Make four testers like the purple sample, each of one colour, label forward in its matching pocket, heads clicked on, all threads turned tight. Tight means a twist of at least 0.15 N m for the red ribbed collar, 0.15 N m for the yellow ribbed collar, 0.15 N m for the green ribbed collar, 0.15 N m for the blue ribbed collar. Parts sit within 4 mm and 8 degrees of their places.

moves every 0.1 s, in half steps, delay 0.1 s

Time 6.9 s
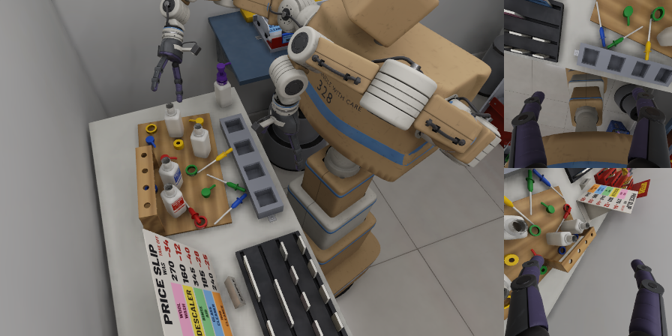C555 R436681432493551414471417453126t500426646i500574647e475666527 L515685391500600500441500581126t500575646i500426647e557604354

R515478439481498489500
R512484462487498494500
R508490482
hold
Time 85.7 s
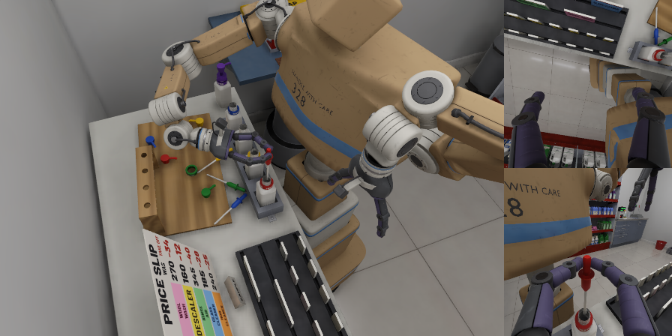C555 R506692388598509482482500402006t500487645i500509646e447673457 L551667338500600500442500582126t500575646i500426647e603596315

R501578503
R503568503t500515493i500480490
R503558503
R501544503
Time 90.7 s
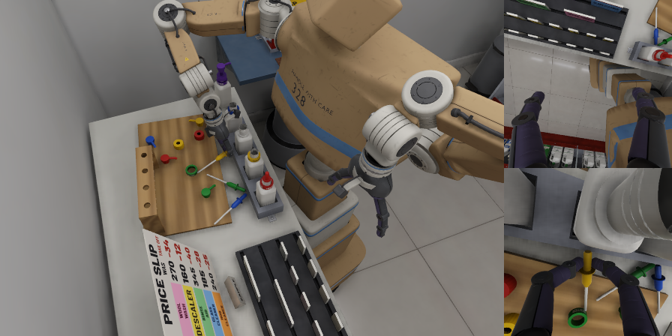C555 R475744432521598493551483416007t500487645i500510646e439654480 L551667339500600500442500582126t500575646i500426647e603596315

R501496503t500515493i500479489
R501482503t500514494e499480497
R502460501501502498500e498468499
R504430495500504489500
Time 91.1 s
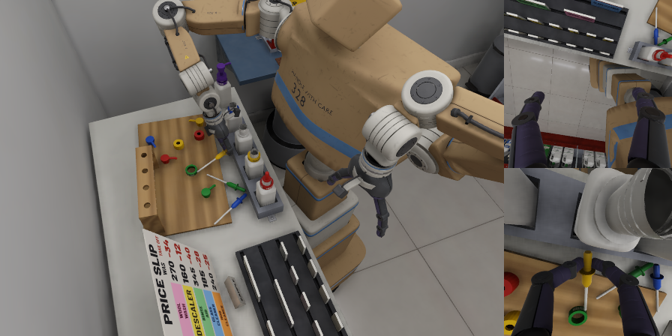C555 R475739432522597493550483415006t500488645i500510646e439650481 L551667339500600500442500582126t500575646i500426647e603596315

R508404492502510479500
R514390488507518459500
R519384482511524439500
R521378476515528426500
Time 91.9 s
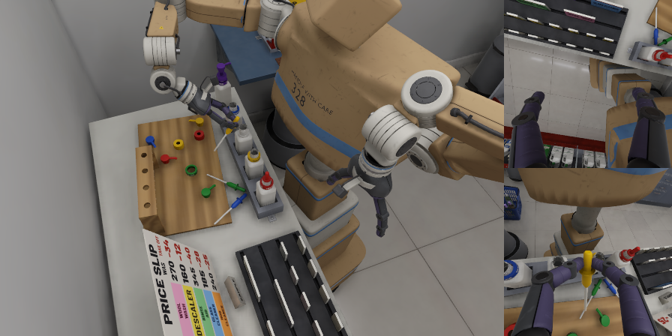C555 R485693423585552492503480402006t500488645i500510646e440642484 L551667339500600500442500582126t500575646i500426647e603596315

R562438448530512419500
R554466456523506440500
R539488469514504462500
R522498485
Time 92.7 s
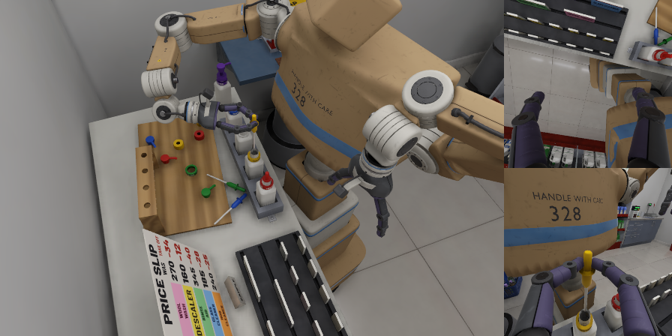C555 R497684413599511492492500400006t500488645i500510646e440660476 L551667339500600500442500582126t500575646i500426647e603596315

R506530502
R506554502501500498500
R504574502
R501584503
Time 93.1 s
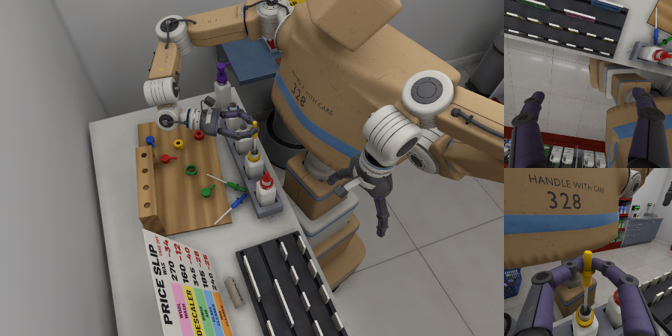C555 R497696413599509492492500400006t500488645i500510646e441663473 L551667339500600500442500582126t500575646i500426647e603596315

R501580503
R504572502
R504558502
R501542503
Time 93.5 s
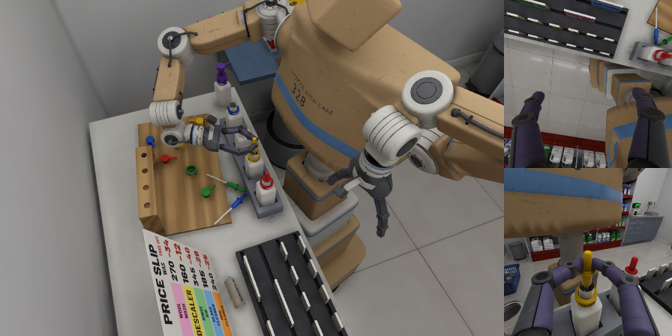C555 R497713413599509492492500400006t500488645i500510646e443667466 L551667338500600500442500582126t500575646i500426647e603596315

R501532503t500511496i500484493
R502520501t500504499i500494498
R502510501t500499500i500501500
Rt500497500i500503500
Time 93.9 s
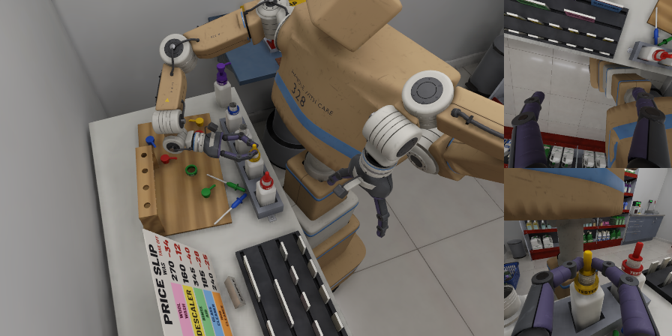C555 R497717413599510492492500400009t500486646i500512647e444669463 L551667339500600500442500582126t500575646i500426647e603596315

Rt500495500i500505500
Rt500491500i500510500
Rt500493500i500508500
Rt500497500
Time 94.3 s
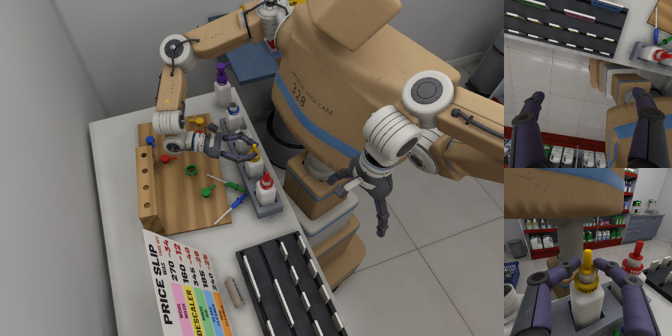C555 R497717413599510492492500400024t500478646i500519647e444669463 L551667339500600500442500582126t500575646i500426647e603596315

R501498503
R488496503
R468494504499500502500t500494500i500507500
R441492505502500512500t500484500i500516500
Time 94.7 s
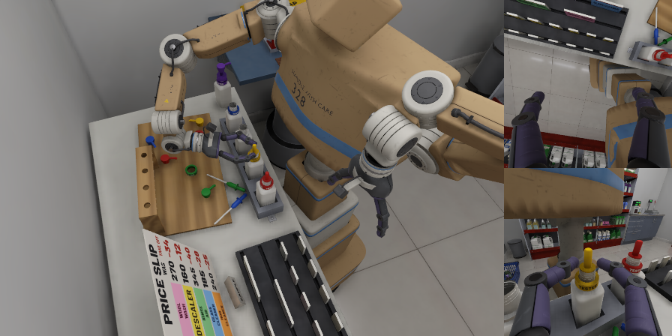C555 R493717413599510492492500400028t500478646i500522646e443667462 L551667339500600500442500582126t500575646i500426647e603596315

R420492509503500523500
R406494510504502537500i500510500
R401500512506502551500t500497500
R399512511509502560500
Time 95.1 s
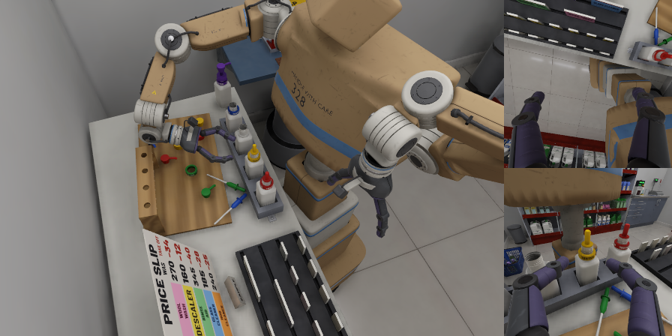C555 R471718415591541491490501401056t500463646i500536647e442652459 L551667339500600500442500582126t500575646i500426647e603596315

R402526510508502567500
R408542511508502569500
R415554511508504567500
R424560509507506564500
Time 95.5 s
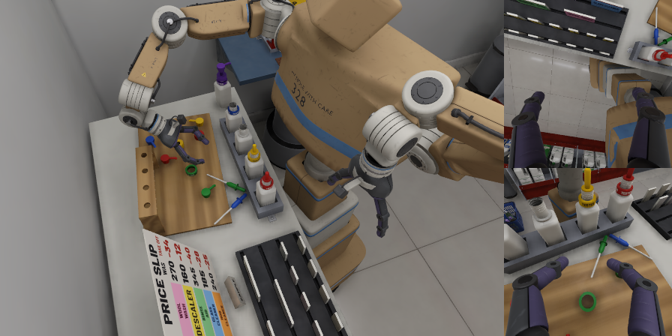C555 R453727417566574493487502401056t500463646i500536647e442643460 L551667338500600500442500582126t500575646i500426647e603596315

R436558507506504557500
R452544505503504543500e494512513
R470530504503502529500e497516507
R486514503502502516500
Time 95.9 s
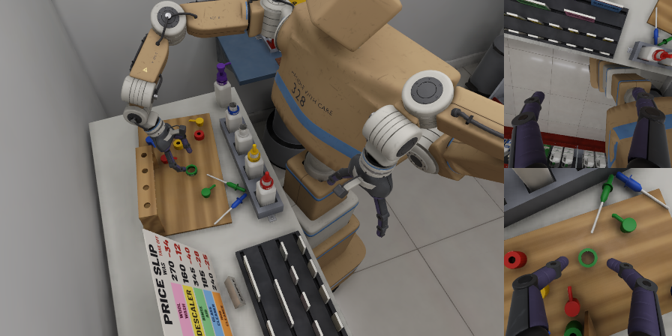C555 R441738418540592494484500401056t500463646i500536647e441644463 L551667339500600500442500582126t500575646i500426647e603596315

hold
R502496501499500502500
hold
R504500502
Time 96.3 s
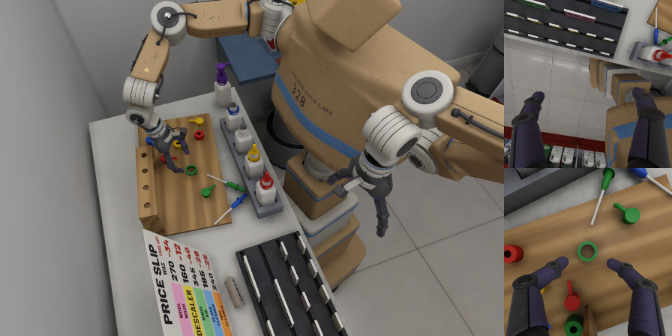C555 R440738418537593494484500401056t500463646i500536647e441644464 L551667339500600500442500582126t500575646i500426647e603597315

R506508502
R510518502t500505500i500495500
R517534501500498500500
R522546499t500505500i500495500
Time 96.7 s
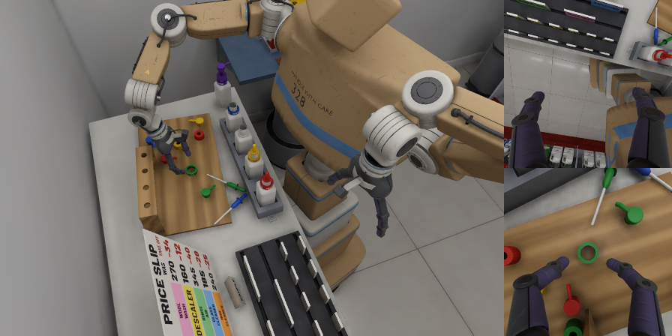C555 R442743418537593494484500401050t500466646i500533647e441647463 L551667339500600500442500582126t500575646i500426647e603597315

R519540497t500505500i500495500
R513524499t500505500i500495500
R508512501t500505500i500495500
Rt500505500i500495500
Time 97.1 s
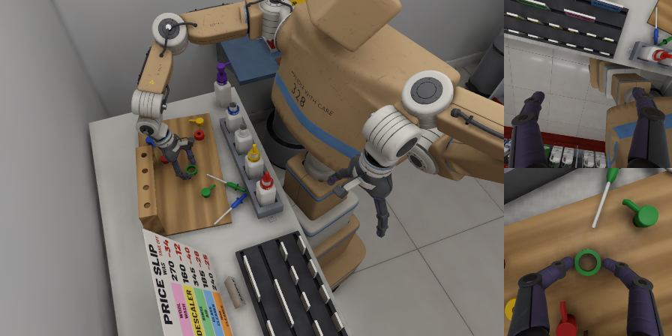C555 R445749417537593494485500401039t500472646i500528647e441652462 L551667339500600500442500582126t500575646i500426647e603597315

Rt500505500i500495500
Rt500502499i500496499
Rt500507498i500487497
Rt500512496i500479493
Rt500515495i500477492
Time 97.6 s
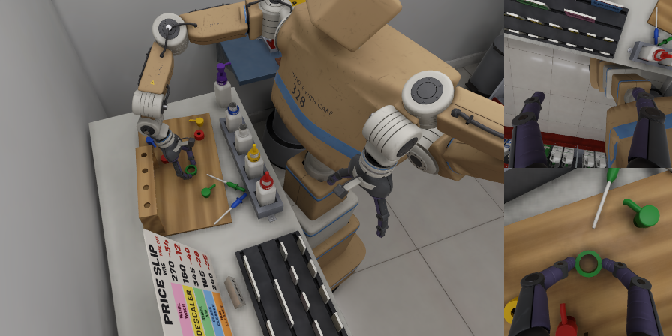C555 R445750417537593494485500401035t500474646i500526646e441652463 L551667339500600500442500582126t500575646i500426647e603597315

Rt500511497i500484495
R501494503t500507499i500490498
R501482503
R506464502499498502500
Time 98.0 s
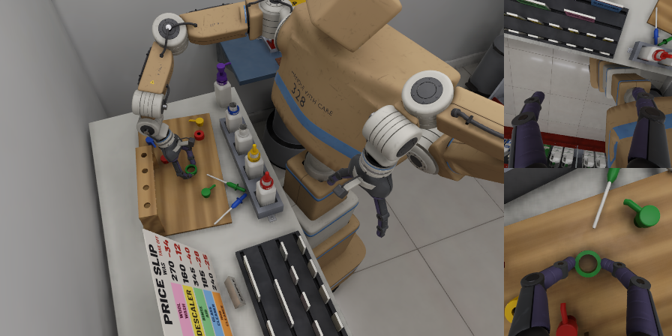C555 R445748418537593494485500401035t500474646i500526646e441651463 L551667339500600500442500582126t500575646i500426647e603597315

R517436507498484504500
R531412513498470506500e504434511
R550402520499452508500t500508498i500488497e508416506
R566400528501438509500t500510497i500486496
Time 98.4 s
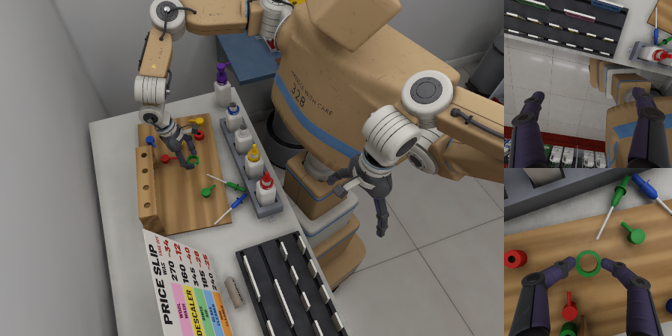C555 R450732420533594500505498400035t500474646i500526647e441638467 L551667339500600500442500582126t500575646i500426647e603597315

R575404532501428507500t500511496i500484495
R583412534503424503500t500513496i500481494
R594430540505420498500t500514495i500479493
R603448544506418496500t500515495i500477492
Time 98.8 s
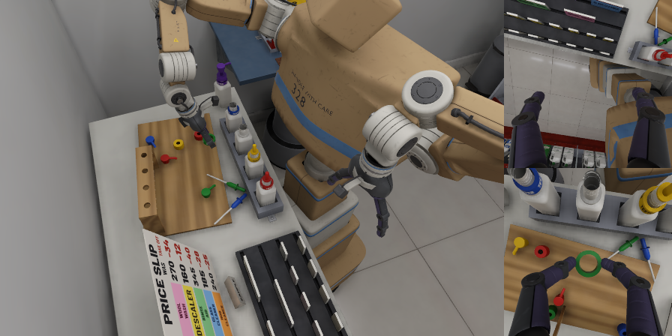C555 R467714428524596517557500418034t500475646i500526646e446622465 L551667339500600500442500582126t500575646i500426647e603597315

R605474545508424492500e528466451
R597494544510434491500
R573502533508452492500
R549504523505470493500
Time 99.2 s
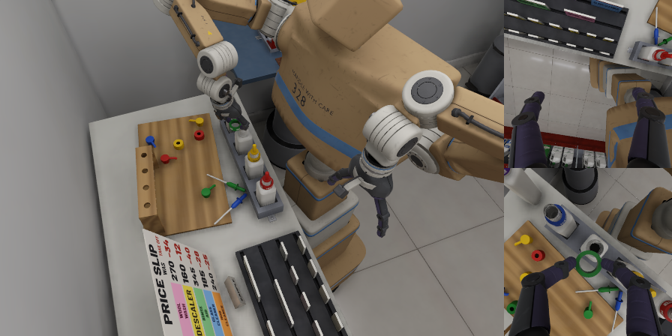C555 R486712436516594532588501453034t500475646i500526646e451617455 L551667338500600500442500582126t500575646i500426647e602596315

R523502512502486494500t500512496i500480494
R508500506t500507498i500487497
Rt500506498i500489497
hold
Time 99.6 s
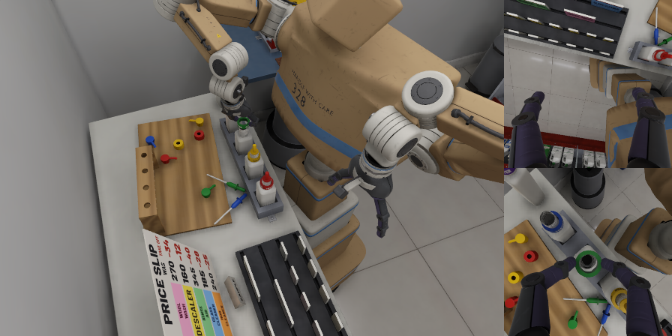C555 R489712438516593534591500459035t500474646i500526647e451618453 L551667338500600500442500582126t500575646i500426647e602596315

R501500503
R501508503
R498518504
R498532504
R498540504
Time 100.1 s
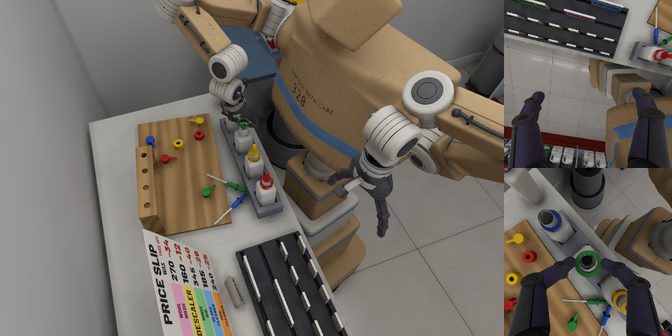C555 R489715438516593534591499459035t500474646i500526646e450621452 L551667338500600500442500582126t500575646i500426647e603596315

R501534503
R501526503t500505499i500492498
R502516501t500502500i500497500
R501508503t500499500i500501500
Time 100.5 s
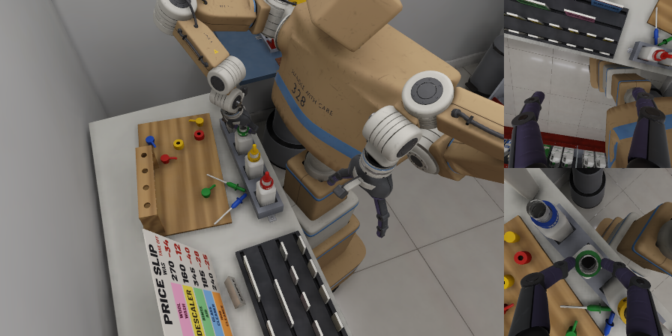C555 R489723438516593534591499459035t500474646i500526646e450627449 L551667338500600500442500582126t500575646i500426647e603596315

R501502503t500497500i500503500
Rt500495500i500505500
Rt500492500i500508500
Rt500494500i500506500
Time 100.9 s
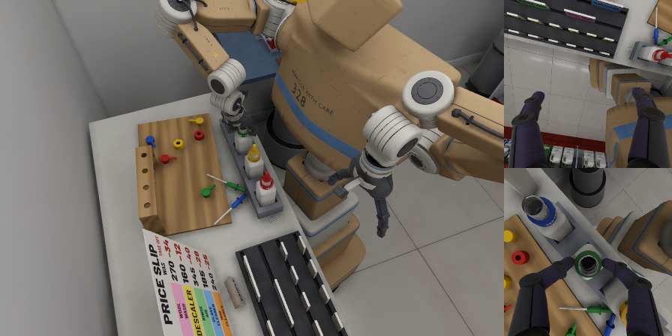C555 R489723438516593534591499459043t500470646i500529647e450627449 L551667338500600500442500582126t500575646i500426647e603596315

Rt500497500
Ri500501500
hold
R500498504
hold
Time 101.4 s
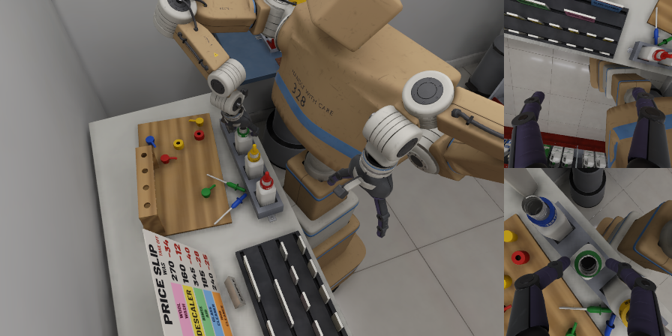C555 R489723438516593534591499459052t500466646i500534647e449627449 L551667338500600500442500582126t500575646i500426647e603596315

hold
hold
R497484497
R494464489500502500500
R490442472501508503500
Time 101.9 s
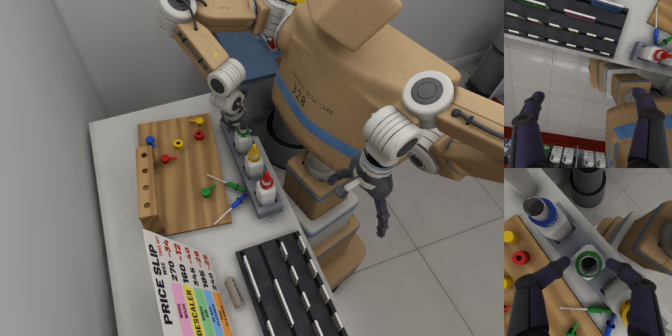C555 R488721437516593534591500459052t500466646i500534647e450624450 L551667338500600500442500582126t500575646i500426647e603596315

R484426456499520506500t500506500i500494500e524444506
R481438437501542513500t500512500i500488500
R480466426501564518500t500512500i500488500
R480510426502580520500t500502499i500496499
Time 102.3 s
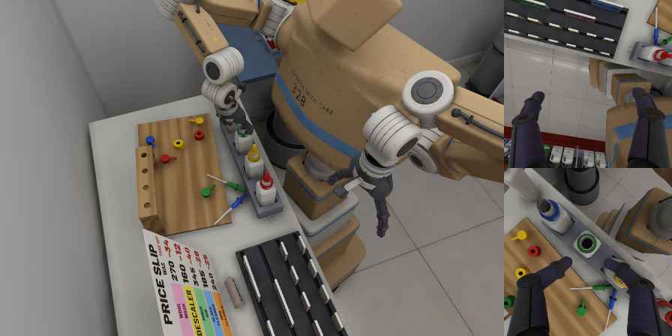C555 R484709426517594530579506439037t500473646i500527647e454617449 L551667339500600500442500582126t500575646i500426647e602596315

R480546430500594524500t500507498i500489497
R482576440501600522500t500503499i500496499
R486594446502604520500t500509498i500489497e485580474
R487598453504600517500t500511497i500484495e487582479
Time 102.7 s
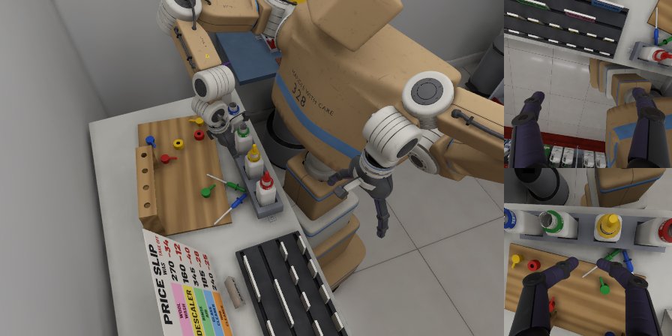C555 R480720411519596520520516403022t500480645i500518645e452630443 L551667338500600500442500582126t500575646i500426647e603596315

R489594460503592514500t500500501i500499501e492580483
R492572473501568509500t500495502i500507503
R496546483498544506500i500511504
R498522495498522504500t500496501
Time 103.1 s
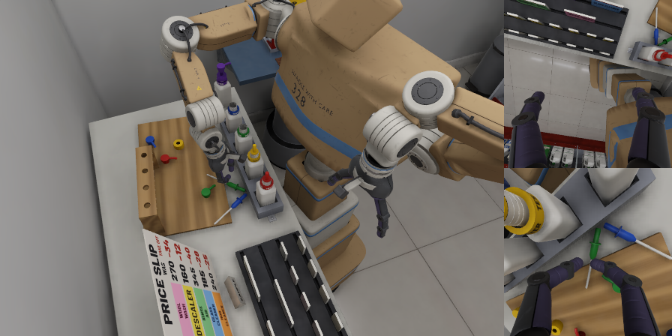C555 R478738402521597511462519409018t500481645i500516645e451643440 L551667338500600500442500582126t500575646i500426647e603596315

hold
R501500503
hold
R501500503
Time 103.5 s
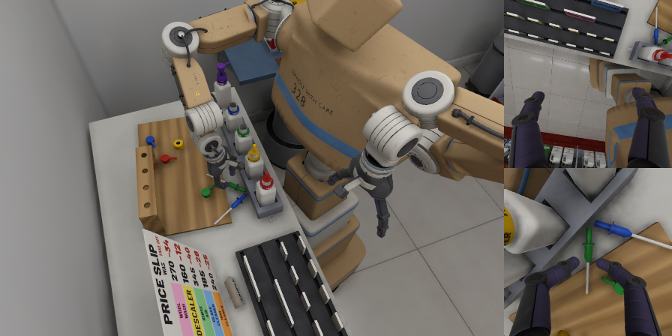C555 R478740402520597510456518412024t500479646i500520646e451644440 L551667338500600500442500582126t500575646i500426647e603596315

R503508503
R505520504
R508536506
R512548507497498501500t500504500i500495500
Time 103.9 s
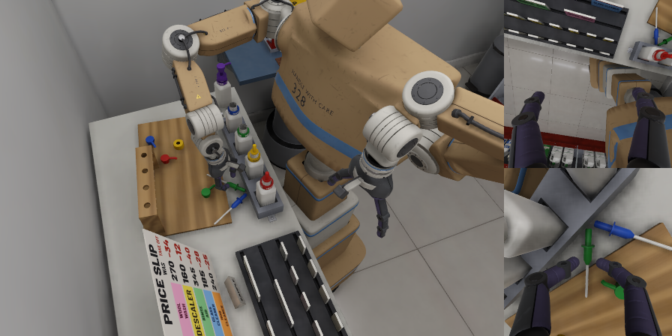C555 R479745402520597510456518412024t500479646i500520646e451648439 L551667338500600500442500582126t500575646i500426647e603596315

R510542507
R507526505t500504500
R503512503t500504500i500495500
Rt500504500i500495500
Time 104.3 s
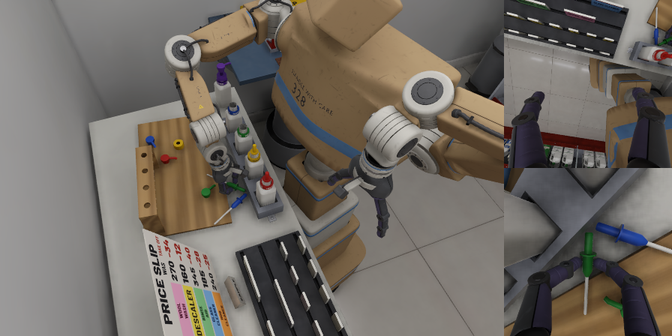C555 R480751402520598509457517411015t500483646i500515647e451653439 L551667338500600500442500582126t500575646i500426647e603596315

Rt500499500
Rt500504498i500493497
Rt500510496i500485493
Rt500516493i500480489
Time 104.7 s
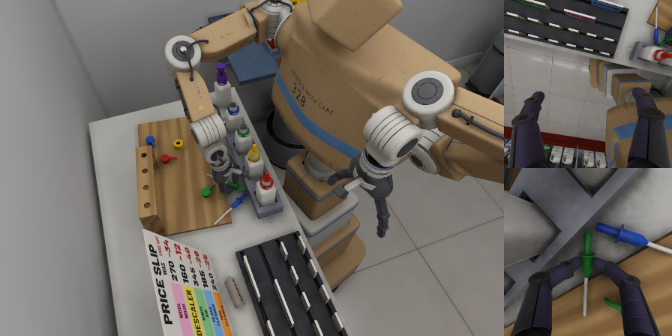C555 R480751402520598509457517411011t500484646i500512646e451653439 L551667338500600500442500582126t500575646i500426647e603596315

Ri500481491
Rt500516494i500481491
Rt500515494
hold
R498496504
R491484501
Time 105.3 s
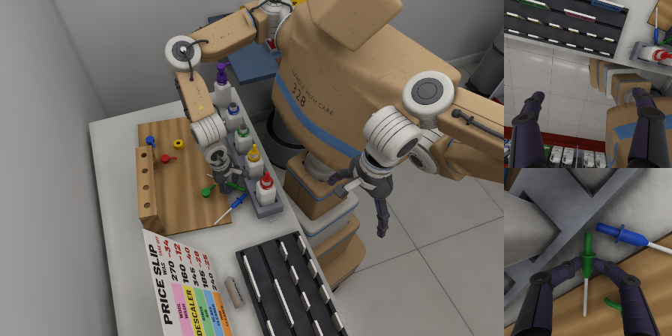C555 R480751402520598509457517411010t500485646i500512646e451653439 L551667338500600500442500582126t500575646i500426647e603596315

R480468500
R462450508498500499500
R452442521496498498500e480450537
R452454531496496500500e477458544
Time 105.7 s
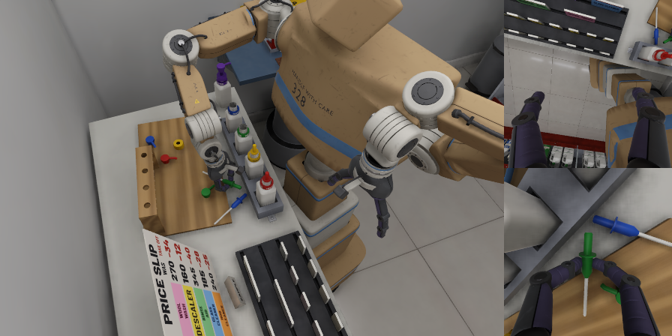C555 R474744403520598508457516411010t500485646i500512646e448645444 L551667338500600500442500582126t500575646i500426647e603596315

R455472544496494500500e475476552
R443484567492492499500e471484577
R423488587489488500500
R414492598487488499500
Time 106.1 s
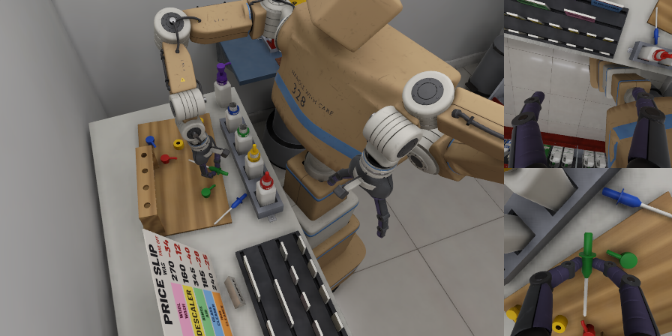C555 R462738414520598504462511408010t500485646i500512646e442640461 L551667338500600500442500582126t500575646i500426647e603596315

R410496603487488499500
R413498602489488500500
R414498598488488502500
R414500598488488502500e507518590
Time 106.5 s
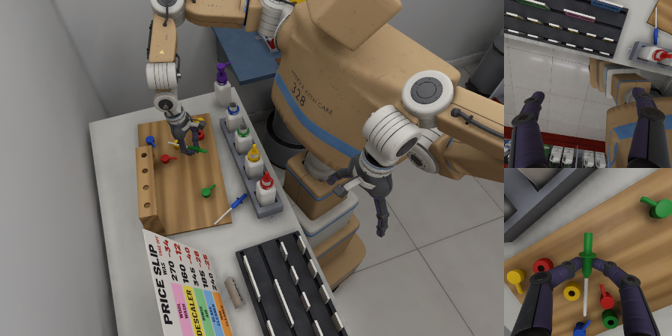C555 R443738435521598496470503405010t500485646i500512646e440640486 L551667339500600500442500582126t500575646i500426647e603596315

R411502601488486502500e509520580
R415506596488488502500e509522560
R423510589490488502500e508526538
R444514565492490503500e504520517
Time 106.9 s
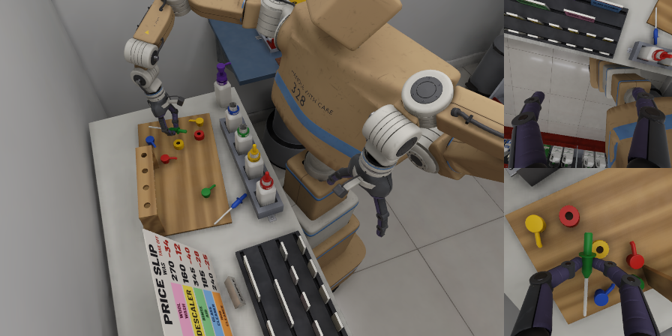C555 R424739456521597488479493403010t500485646i500512646e442645500 L551667339500600500442500582126t500575646i500426647e603596315

R465512541e502514501
R486504518499498502500e497506497
Re497504497
hold
